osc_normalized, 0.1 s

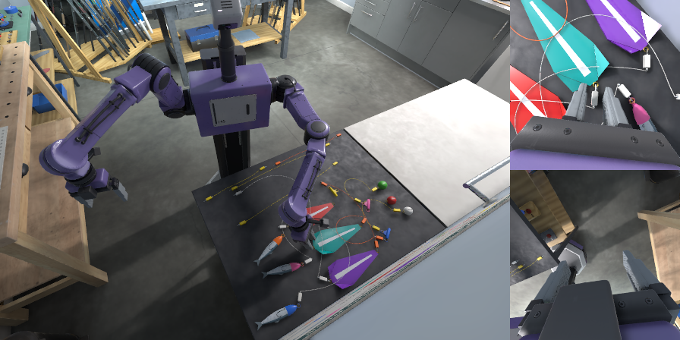R 489 -468 274, 0 0 -100, 0 -100 0, 94. L 695 180 40, 28 37 -89, 80 -61 0, 29. Base. Camera 952 -101 934, -57 14 -81, 23 97 1

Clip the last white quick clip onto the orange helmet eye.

[0.000, 0.000, 0.000, 0.000, 0.000, 0.000, -1.00, -0.128, -0.078, 0.054, -0.004, 0.013, -0.238, 0.28, 0.000, 0.000, 0.000]
